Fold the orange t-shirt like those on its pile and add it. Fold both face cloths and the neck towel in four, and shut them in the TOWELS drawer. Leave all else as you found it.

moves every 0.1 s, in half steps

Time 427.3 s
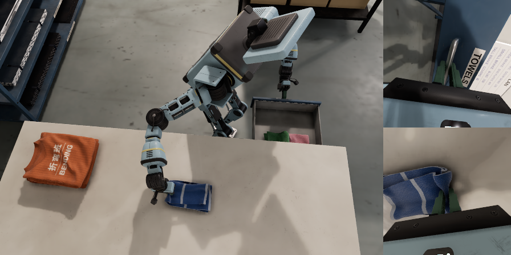C562 R462895357523597497404524513011e449835436 L643934521493534406496406466012e649857623

R497506499498502501495
R497506499498502501495
R496508501501500502495
hold
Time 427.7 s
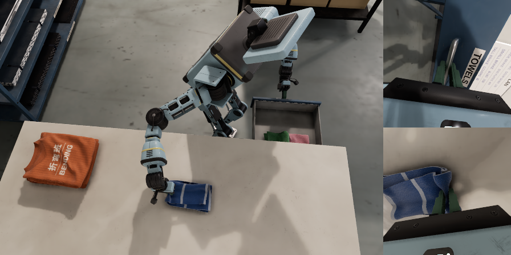C562 R462895357523597497404524514010e449835436 L643934521493534406496406466012e649857623

hold
hold
hold
R500496500
R504486499501500504500
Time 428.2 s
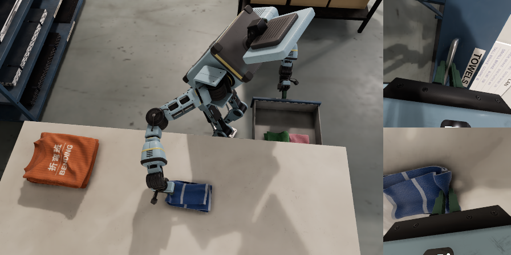C562 R462894357523597497404523514010e449835436 L643934521493534406496406466012e649857623

R509472499502500506500
R516456499503500508500
R523442499503500508500e500480493
R525436498500500507500e500482493
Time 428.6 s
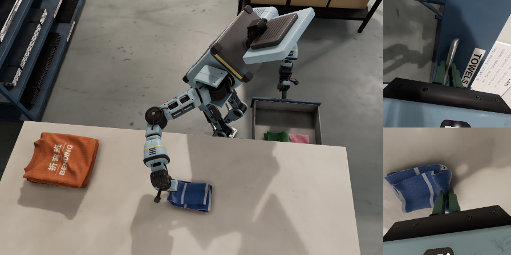C562 R466884357517598498403517514009e448831435 L643934521493534406496406466012e649857624

R527434497499500506500e499480491
R529434497499500506500e503480491
R531434496499500506500e503482491
R533434495497500507500e506482487
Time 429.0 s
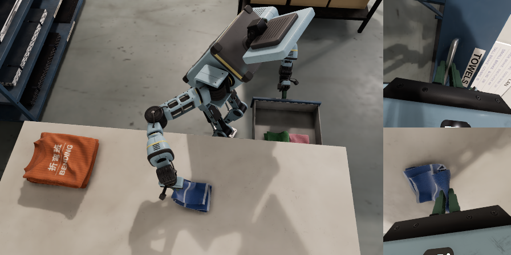C562 R473869356513599496402513514009e448826433 L643934521493534406496406466012e649857623

R534436497497500507500e506482487
R537440497499500506500
R538442496498500504500e508468483
R542446494497500502500e510464482
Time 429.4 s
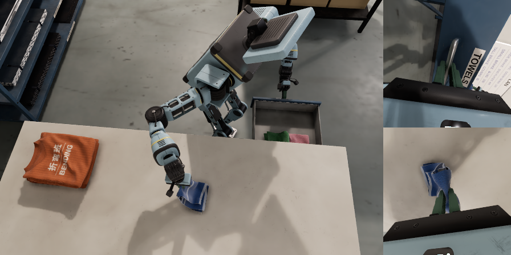C562 R481857356509599494401510514009e450821430 L643934521493534406496406466012e649857623

R546446496497500502500e511462481
R550446496e512466482
R554446495496500501500e516464477
R559448495e520468475
